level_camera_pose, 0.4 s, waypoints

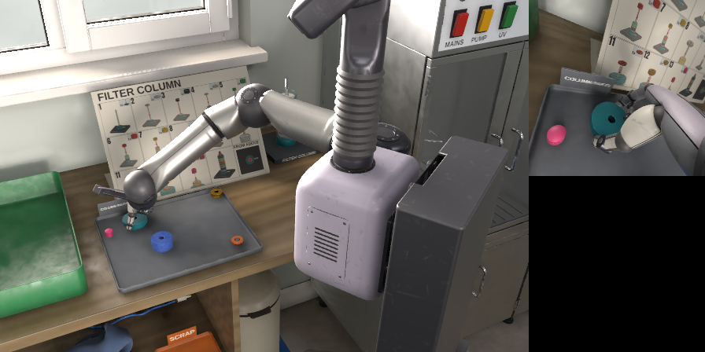R -317 787 1076, -34 94 6, 17 0 99, 35, tips 13 7 105, 13 71 106, 5 37 59, -8 34 53. Base. Camera 811, 0 53 85, 100 1 0
R421697519466594506517500599035t500500500i500500500m500500500r500500500 B500500500

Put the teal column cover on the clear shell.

R427680528466594505515500599020t500515499i501487499m500500495r500500497
